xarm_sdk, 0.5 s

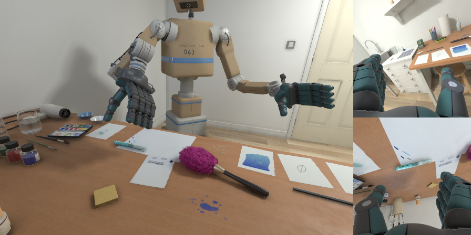R 562 -535 117, 39 -39 -84, 84 53 14, 149, tips 0 -89 181, 43 86 183, 14 86 183, -14 86 183, -43 86 183. L 718 221 131, 91 -41 -7, -40 -82 -41, 156, tips 0 97 180, 43 -93 183, 14 -93 183, -14 -93 183, -43 -93 183. Camera 1158 -595 332, -86 38 -35, 40 92 2
right.set_servo_cartesian([562.5, -534.7, 116.9, 170.3, 32.1, 117.3])
right.set_gripper_position(812)
right.move_thumb(0.0, -89.1, 180.6)
right.move_index(42.7, 86.1, 183.3)
right.move_middle(14.2, 86.1, 183.3)
right.move_ring(-14.2, 86.1, 183.3)
right.move_little(-42.7, 86.1, 183.3)
left.set_servo_cartesian([717.7, 220.8, 130.7, -100.0, -65.5, -105.1])
left.set_gripper_position(850)
left.move_thumb(0.0, 96.6, 180.2)
left.move_index(42.7, -93.4, 183.4)
left.move_middle(14.2, -93.4, 183.4)
left.move_ring(-14.2, -93.4, 183.4)
left.move_little(-42.7, -93.4, 183.4)

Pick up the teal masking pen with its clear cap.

right.set_servo_cartesian([582.0, -534.6, 67.0, 170.3, 32.0, 117.3])
right.set_gripper_position(813)
right.move_thumb(0.0, -89.5, 180.3)
left.set_servo_cartesian([717.8, 221.0, 130.5, -99.9, -65.5, -105.2])
